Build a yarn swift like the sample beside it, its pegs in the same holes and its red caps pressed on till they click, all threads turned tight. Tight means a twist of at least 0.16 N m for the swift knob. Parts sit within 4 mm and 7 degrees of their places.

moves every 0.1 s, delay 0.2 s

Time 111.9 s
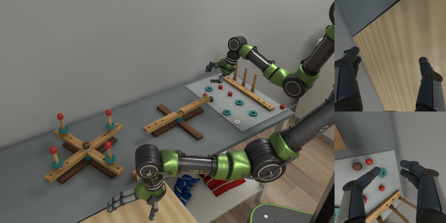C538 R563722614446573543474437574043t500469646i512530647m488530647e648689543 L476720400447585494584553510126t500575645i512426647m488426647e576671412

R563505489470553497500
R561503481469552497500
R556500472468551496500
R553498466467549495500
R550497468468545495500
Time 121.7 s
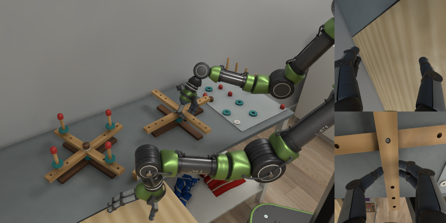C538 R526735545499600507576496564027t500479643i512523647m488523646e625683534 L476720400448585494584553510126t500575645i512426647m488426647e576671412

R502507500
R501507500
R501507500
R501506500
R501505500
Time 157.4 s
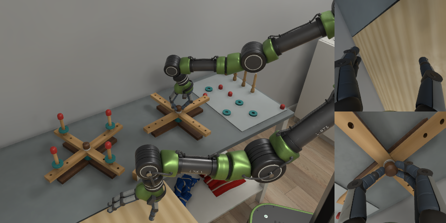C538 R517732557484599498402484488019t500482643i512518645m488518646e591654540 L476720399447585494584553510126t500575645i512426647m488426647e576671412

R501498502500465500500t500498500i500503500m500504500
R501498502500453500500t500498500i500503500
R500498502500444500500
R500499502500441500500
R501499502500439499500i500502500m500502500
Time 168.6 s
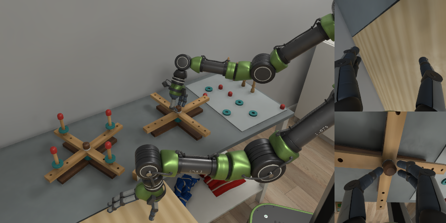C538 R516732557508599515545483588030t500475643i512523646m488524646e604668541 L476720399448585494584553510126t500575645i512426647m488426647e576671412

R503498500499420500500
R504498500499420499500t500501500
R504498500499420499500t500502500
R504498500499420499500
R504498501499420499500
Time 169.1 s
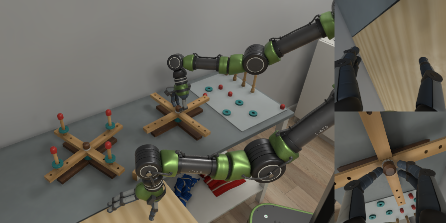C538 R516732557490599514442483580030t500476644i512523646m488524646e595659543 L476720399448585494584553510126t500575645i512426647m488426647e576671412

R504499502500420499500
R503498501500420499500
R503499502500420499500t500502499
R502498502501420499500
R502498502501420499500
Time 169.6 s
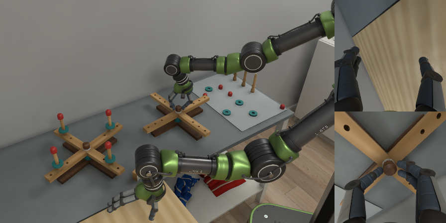C538 R516732557483599497403483485030t500476644i512523646m488524646e591654540 L476720400448585494584553510126t500575645i512426647m488426647e576671412

R502499502501420499500
R501499502501420499500
R501499502502420500500
R500499501502419500500
R500499501501420501500t500500501
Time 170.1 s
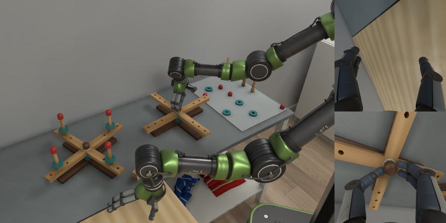C538 R516732557495598483469483407028t500478643i512523646m488524646e597662537 L476720400448585494584553510126t500575645i512426647m488426647e576671412

R500499501501422501500t500499501
R500499501501432501500
R500499501501446501500
R500499501501466501500i500502500m500501500
R501499501501482501500t500498500i500503500m500502500
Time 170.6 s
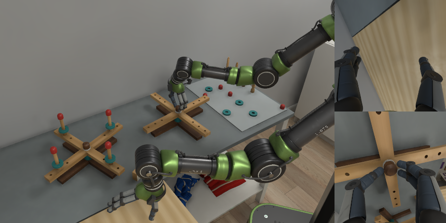C538 R515732557511599487565483426029t500477644i512523646m488524646e606671536 L476720400448585494584553510126t500575645i512426647m488426647e576671412

R501499501t500497501
Rt500497501
Rt500497501
Rt500498501m500501501
hold
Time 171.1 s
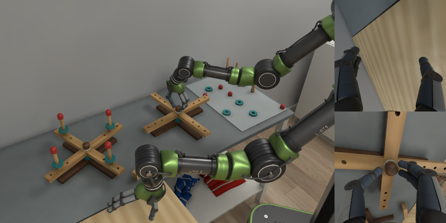C538 R515732557513599491580485442035t500473645i512526646m488526646e608672536 L476720400448585494584553510126t500575645i512426647m488426647e576671412

Ri500501500
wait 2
Rt500508500i500492501m500491500
Rt500504499i500498500m500497499
Rt500514496i500490498m500488497
R501500500499502500500t500505500i500495500m500499500
R502502500499512500500t500503501m500501500
R502505501500526500500t500504499i500496499m500495499
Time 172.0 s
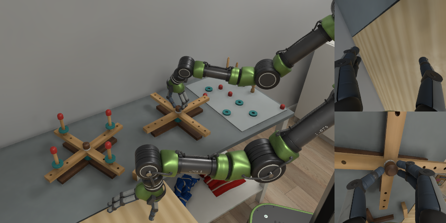C538 R515732557513599491580484442023t500480644i512521646m488521646e608672536 L476720400448585494584553510126t500575645i512426647m488426647e576671412

R503505501500545500500t500518492i500486494m500483494
R503503501500561500500t500528485i500479490m500475490
R503502501500572500500t500530483i500477490m500474489
R503501501501577500500t500528484i500478491m500474489
R503501500501579500500t500527485
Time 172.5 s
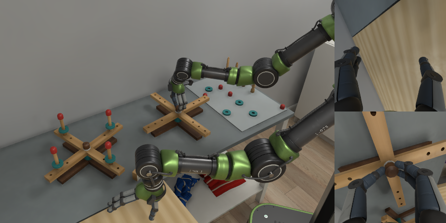C538 R516733558507599485542483411019t500482644i512518645m488521646e606670536 L476720400447585494584553510126t500575645i512426647m488426647e576671412

R503500500501580499500
R503500500501580499500
R503500500501580498500
R504500499500580498500
R504500499500580498500
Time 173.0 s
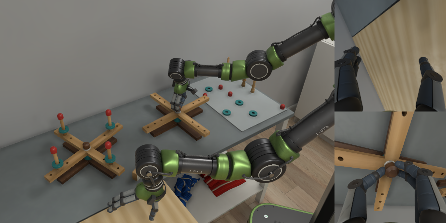C538 R516734557489598486441483421019t500483643i512518645m488521646e597662537 L476720399447585494584553510126t500575645i512426647m488426647e576671412

R504501499500581498500
R504500499499581499500
R503500499499581499500
R503501499499580499500
R503501500498580499500
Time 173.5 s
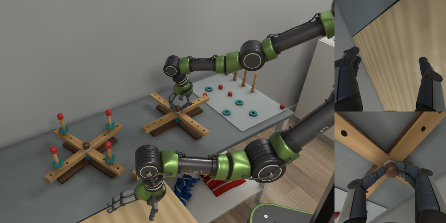C538 R516734556483599503403483516019t500483643i512518645m488521646e590652541 L476720399447585494584553510126t500575645i512426647m488426647e576671412

R502500499498580500500
R502500499498581500500
R502500499498581500500
R502500499498581500500
R501500499498580501500
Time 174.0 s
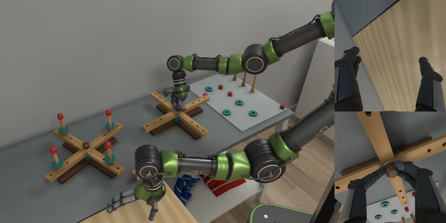C538 R515734557495598517469482593019t500483643i512518646m488521646e595658543 L476720399448585494584553510126t500575645i512426647m488426647e576671412

R501500500498580501500
R500500500499580502500
R500500500499581502500
R500500500499579502500
R500500500499568502500
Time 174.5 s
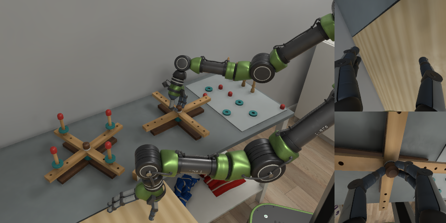C538 R516734557513598512569482570019t500483643i512518645m488521646e604668542 L476720400448585494584553510126t500575645i512426647m488426647e576671412

R499500500500554502500t500526487i500478490m500473488
R499500500500535502500
hold
hold
hold
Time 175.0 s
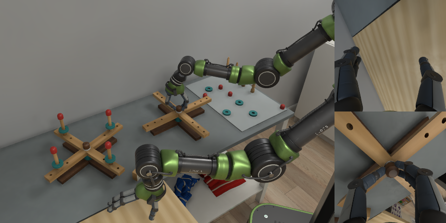C538 R515734557516599499599484501019t500483643i512518645m488521646e608672539 L476720400447585494584553510126t500575645i512426647m488426647e576671412

hold
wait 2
R501497499t500514495i500488496m500486496
R501494499501498501500t500501500i500499500m500499500
R501494499501488501500t500499500i500501500m500501500
R501495499500476500500t500498499i500503500m500503500
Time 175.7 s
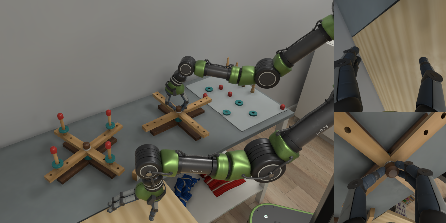C538 R515734557516599499599484497019t500483643i512518645m488521646e609672538 L476720400447585494584553510126t500575645i512426647m488426647e576671412

R502496498500458500500t500498499i500503499m500503499
R502498498500442500500m500503500
R503499499500432501500t500499500i500502500m500502500
R502499499499427501500
R502499499499426501500
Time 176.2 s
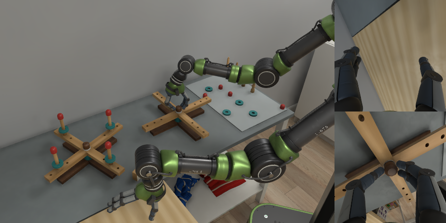C538 R516732557516599506593483534028t500478643i512522645m488524646e608672539 L476720399448585494584553510126t500575645i512426647m488426647e576671412

R502499499499425501500
R503499500499425500500t500501499
R504498500499425500500t500502499
R504498500499425500500
R504498500499425500500
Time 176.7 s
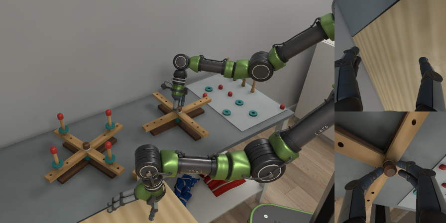C538 R516733557503599517520483596030t500477644i512523646m488525646e602665542 L476720399448585494584553510126t500575645i512426647m488426647e576671412

R504498501499425499500t500503499
R504498501499425499500
R504498501499425499500
R504498501499425499500
R503498501500425499500
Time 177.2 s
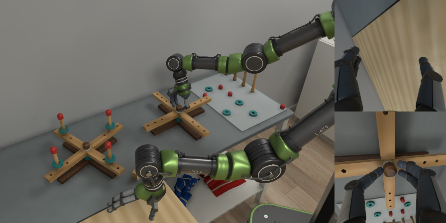C538 R516733557488599511428483567029t500477643i512523646m488525646e593656543 L476720400447585494584553510126t500575645i512426647m488426647e576671412

R503498502500425499500
R502499502500425499500t500502500
R502499503501425499500
R501499502501424500500t500503500
R502499502501424500500
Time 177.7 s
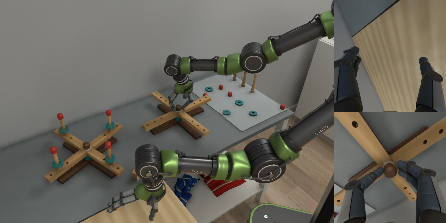C538 R516732558484599495405483473029t500478643i512523646m488525646e592655540 L476720400448585494584553510126t500575645i512426647m488426647e576671412

R501499502501425500500
R501499502501425500500t500501500
R500499501501425500500
R500499501502425500500
R499499500501425501500t500500499
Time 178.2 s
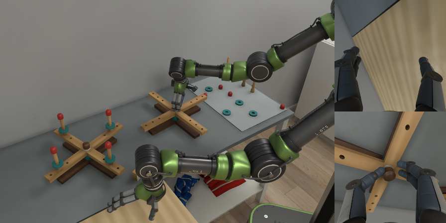C538 R516733558496598483475483405027t500479643i512523646m488525646e599664536 L476720400448585494584553510126t500575645i512426647m488426647e576671412

R499499500501427501500t500499500
R499499500501436502500
R500498501501449502500
R500499501501468502500
R500499500500483501500
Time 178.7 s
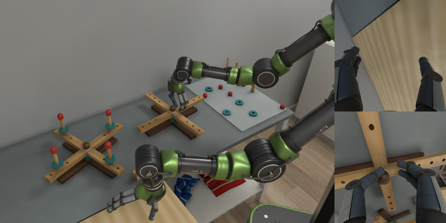C538 R516732557512599488567483428028t500478643i512523646m488525646e607671536 L476720400448585494584553510126t500575645i512426647m488426647e576671412

R501499500
hold
hold
hold
hold
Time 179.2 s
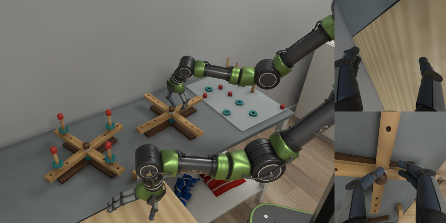C538 R516732558513599492585484449028t500479643i512523646m488525646e608672537 L476720400447585494584553510126t500575645i512426647m488426647e576671412

R484500498t500503503i500497501m500493501
R470500496t500505503m500490501
R470500496t500500502i500496500
R481500497500501500500t500501501i500495500
R493503499501509500500i500495500
R499504501501519500500t500502500i500499500m500497499
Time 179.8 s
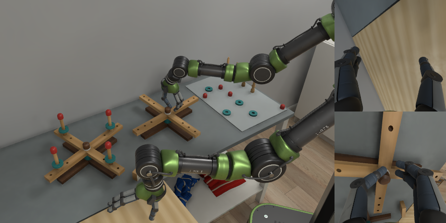C538 R508733557514599491585484449018t500483645i512520646m488517647e601666537 L476720400447585494584553510126t500575645i512426647m488426647e576671412

R503504501500534500500t500508497i500495498m500493497
R503502501500546500500t500500501i500498500m500500499
R503500502500555500500t500499500
R503500502501558500500m500503501
R502499502501560501500t500498500m500502501
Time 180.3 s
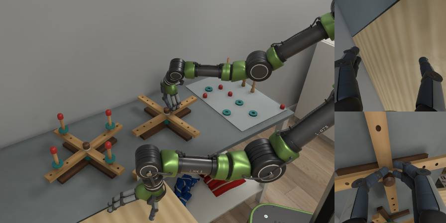C538 R507734556510599487560483421009t500487645i512515646m488512645e598663537 L476720399447585494584553510126t500575645i512426647m488426647e576671412

R502499501501559500500
R503498501501551500500
R503498502501541500500
R504498502501526500500m500498500
R503498501m500497500
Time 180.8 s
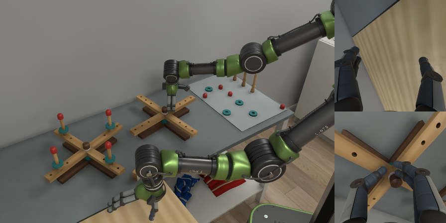C538 R507734557498599484488484402014t500484645i512515647m488517647e590653536 L476720399447585494584553510126t500575645i512426647m488426647e576671412

R503498501500506500500
hold
Rm500497499
hold
Rm500497498
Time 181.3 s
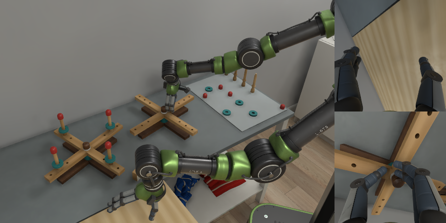C538 R507734557495599485472484405014t500484645i512515647m488516647e587648537 L476720399447585494584553510126t500575645i512426647m488426647e576671412

hold
Rm500497499
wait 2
R503496500e496492501 L501496501
R503490500m500499499e496485501 L501490501e498489500
R503480500e497477501 L501481501e498480500
R503473500e497471501 L502473500e498473500
R504470500m500501500e497467501 L502471500e498470500
R504473500m500502501e497468501 L502474500e498472500
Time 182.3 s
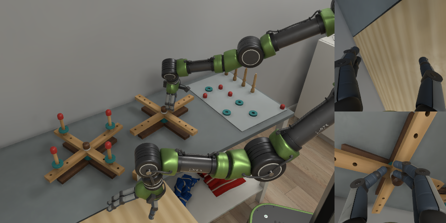C538 R507732557495599485471484405012t500484645i512515647m488513646e586646537 L475717400448585494584553510126t500575645i512426647m488426647e576669412

R504481500e496477501 L502482500
Re497486501
hold
hold
L501498501
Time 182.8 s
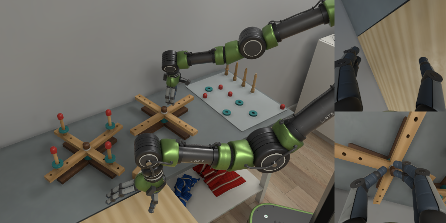C538 R507723557495599485471484405013t500484645i512515647m488514646e586637537 L476709399448585494584553510126t500575645i512426647m488426647e576660412

hold
hold
R501498500501492500500t500493500i500506500m500507500
R499498499502484499500t500486500i500514500m500514500
R496498499503473499500i500513500
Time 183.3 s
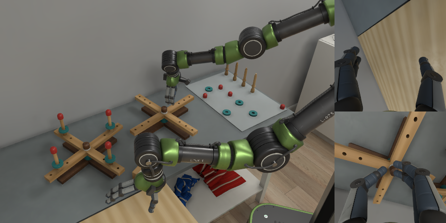C538 R507723557495599485472484405013t500484645i512515647m488514646e587637537 L476708399448585494584553510126t500575645i512426647m488426647e576660412

R494498498505465500500
R493499498505460500500
R493499498506458501500
R492498498506458502500
R492499498506458503500
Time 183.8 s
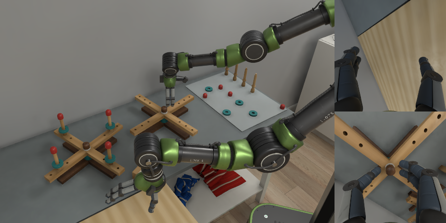C538 R504723556502599489512489401040t500470645i512528647m488528646e588640535 L476709400448585494584553510126t500575645i512426647m488426647e576660412

R492499499505458503500
R492499499505458503500
R493499500504460504500
R493499500504463504500
R495503500503472504500
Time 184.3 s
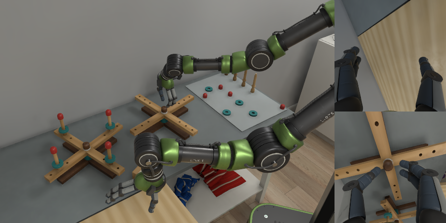C538 R501723555502600498565497424041t500470645i512528647m488528646e595649533 L476708399448585494584553510126t500575645i512426647m488426647e576660412

R497506500502481503500
R499506500
R501504500500495501500
hold
hold
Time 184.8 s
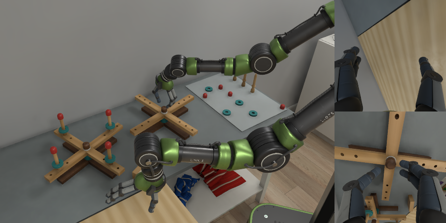C538 R498725555499600501585502448041t500470645i512528647m488528646e599653534 L476708400448585494584553510126t500575645i512426647m488426647e576660412

hold
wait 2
R502508501
R502516501
R502520501
R501518501
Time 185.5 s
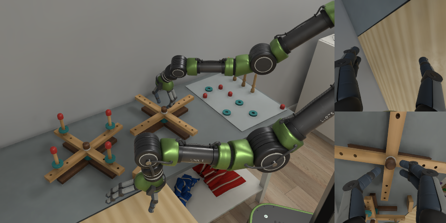C538 R498726555499600501586502449041t500470645i512528647m488528646e599653534 L476708400448585494584553510126t500575645i512426647m488426647e576660412

R501512500
hold
hold
hold
hold
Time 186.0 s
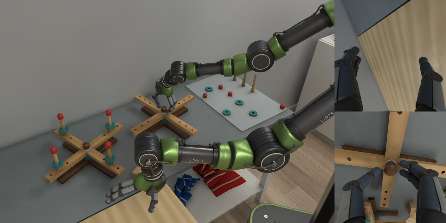C538 R498733555499600501586502449041t500470645i512528647m488528646e596650535 L476709400448585494584553510126t500575645i512426647m488426647e576660412

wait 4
R502498501
hold
hold
hold
Rt500508500i500492500m500492500
Rt500511500i500488500m500489500
Rt500511500i500488500m500489500
Rt500503499i500497499m500498499
Rt500513495i500491496m500490496
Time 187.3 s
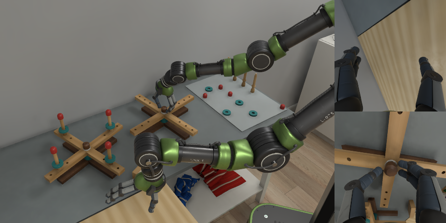C538 R498733555499600501586502449030t500476645i512523647m488523646e596650535 L476708400448585494584553510126t500575645i512426647m488426647e576660412

Rt500525488i500482492m500480492
Rt500532483i500476489m500474489
R503498500t500525488i500481493m500479492
R511498500t500520491i500484494m500481493
R520498500
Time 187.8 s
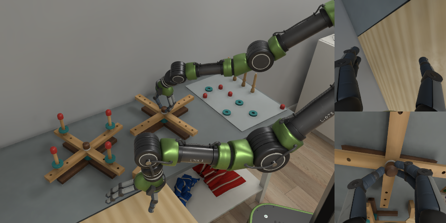C538 R498733555499600501586502449020t500481644i512518645m488520646e596650535 L476709400448585494584553510126t500575645i512426647m488426647e576660412

R528498500
R533498500
R535498500
R535498500
R534498500
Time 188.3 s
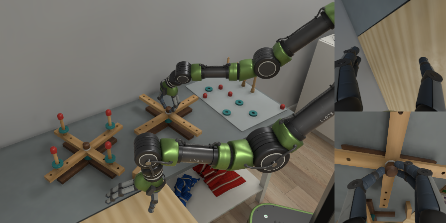C538 R505733555499600501586502449020t500481644i512517645m488520646e605659534 L476709399448585494584553510126t500575645i512426647m488426647e576660412

R534498500
R532498500
R528498499
R519498499
R511498500
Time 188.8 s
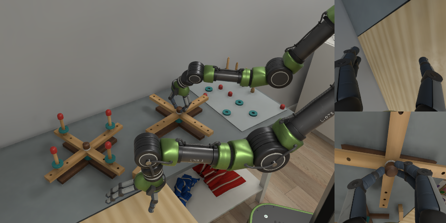C538 R518733556498600501586502449020t500481644i512517645m488520646e620669533 L476708400448585494584553510126t500575645i512426647m488426647e576660412

hold
hold
hold
hold
hold
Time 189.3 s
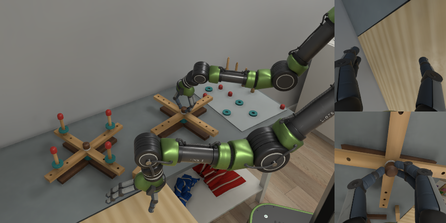C538 R523733555499600501586502449020t500481644i512517645m488520646e624671532 L476708400448585494584553510126t500575645i512426647m488426647e576660412

Rt500510496i500492497m500490497
R501498500500500500500t500501500i500499500m500499500
R501498500499500498500t500499500i500502500m500501500
R501497501497500496500t500498500i500503500m500503500
R500498501495500493500t500497500i500504500m500504500
R500499501494500491500t500497500i500504500m500504500
R500499501494500490500i500503500
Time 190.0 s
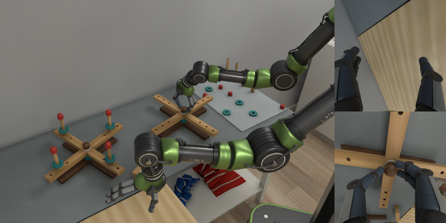C538 R523732555500600500586500449025t500478644i512519646m488521646e623671532 L476708400448585494584553510126t500575645i512426647m488426647e576660412

R500499501494500491500i500503500
R500499501496500494500t500498500i500503500m500502500
R501499501t500497501i500503501
hold
Rt500498501i500502501
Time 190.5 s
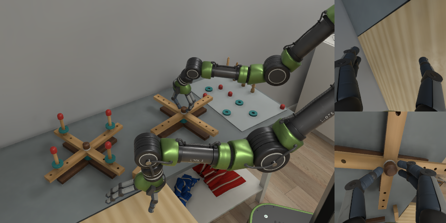C538 R522732556512599493585486449032t500475644i512524646m488525646e616666535 L476709400448585494584553510126t500575645i512426647m488426647e576660412

Ri500501500
Rt500499500
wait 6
R501500500t500508500i500492500m500492500
Rt500512500i500488500m500489500
Rt500504500i500499500m500499500
R501500500500501500500t500509497i500493498m500494498
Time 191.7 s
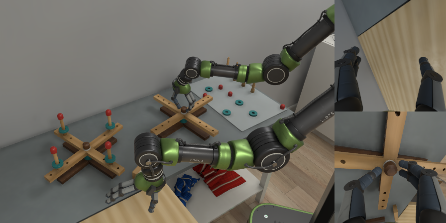C538 R522732556513599492585484449035t500473645i512526647m488526646e615666535 L476708400448585494584553510126t500575645i512426647m488426647e576660412

R501503500500510500500t500520491i500486494m500485494
R502505500500521500500t500531484i500475490m500475490
R502505501500537500500t500530484i500476490m500475490
R503504501500550500500i500476490m500474490
R503504501500559500500
